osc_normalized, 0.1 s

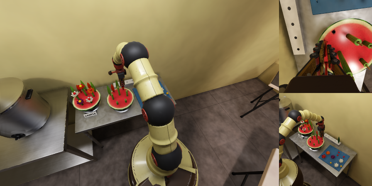R 686 -149 175, 0 -1 -100, -94 33 0, 7. Camera 39 145 982, 47 -36 -80, -60 -80 0

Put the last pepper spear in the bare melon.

[-0.002, 0.000, 0.002, 0.000, 0.000, 0.000, 0.99]
